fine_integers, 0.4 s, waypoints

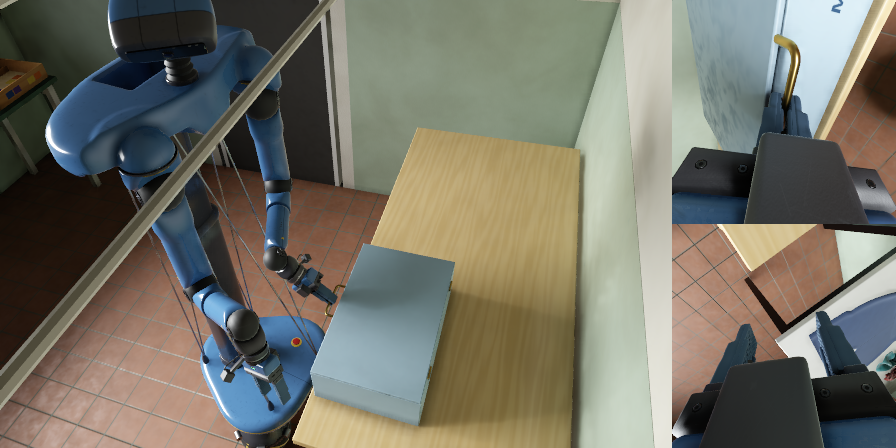R 441 -377 235, 36 -17 -92, 92 -11 38, 66. L 388 8 140, 76 12 -63, -62 -11 -77, 8. Base. Camera 955 -833 1469, -38 61 -70, 88 47 -7
44070,-37691,23530,20868,18039,2249,6597,38834,834,14000,-18071,15305,-7289,786,0,0,0

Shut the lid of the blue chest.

44129,-37782,23490,20877,18044,2253,6597,37874,625,14880,-18993,16147,-6451,2590,-5,1,0
